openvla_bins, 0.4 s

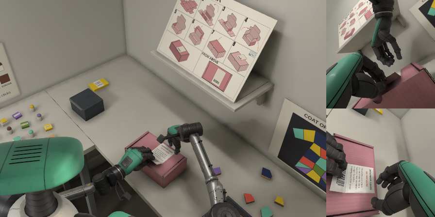R 44 154 1393, -1 73 68, -33 -64 69, 30, tips 15 25 124, 21 69 125, 4 69 125, -13 70 122, -28 72 109. L -49 198 1384, 59 5 81, -43 86 26, 0, tips 16 -43 123, 21 -53 125, 5 -53 124, -12 -51 121, -28 -52 109. Base. Camera 1972, 0 -74 -68

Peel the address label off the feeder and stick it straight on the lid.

103 135 152 128 129 129 79 128 128 128 128 128 128 128 128 128 128 128 128 128 128 128 128 128 128 128 128 128 0 128 128 128 128 128 128 128 128 128 128 128 128 128 128 128 128 128 128
